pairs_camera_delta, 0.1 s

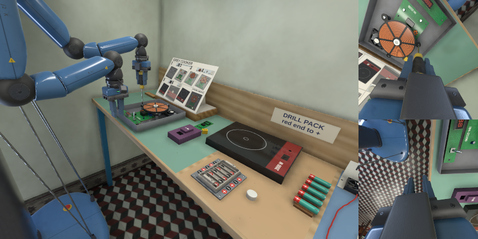R -275 -28 770, -7 90 43, 65 -29 70, 24. L -220 -219 1019, -7 90 43, -94 -21 29, 30. Base. Camera 1295, 7 -90 -43

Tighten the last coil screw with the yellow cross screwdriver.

R: position x=+0 y=+0 z=+0 | L: position x=-1 y=-3 z=+0 rotation rx=+1.6 ry=-20.5 rz=-9.2 grip=-30 | base forward=+0 left=+0 turn_left=+0.0
